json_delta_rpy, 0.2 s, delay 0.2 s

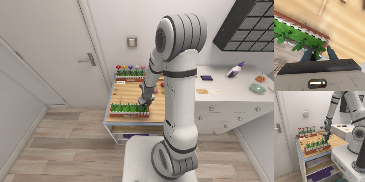R 399 100 115, -1 0 -100, 51 -86 -1, 52. Base. Head 2 51. Camera 0 153 793, 63 2 -78, 3 -100 0

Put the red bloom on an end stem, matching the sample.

{"arm": {"position": {"x": 0.2, "y": 0.0, "z": 8.7}, "grip": 0.53}}
